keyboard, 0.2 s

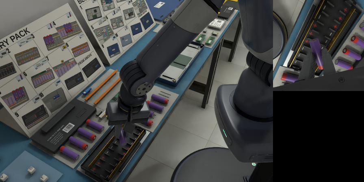R -50 620 491, -21 98 3, -94 -19 -27, 17. Camera 687, -1 68 74, 100 1 0

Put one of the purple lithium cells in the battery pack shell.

> a15 s25 q13 j1 x17
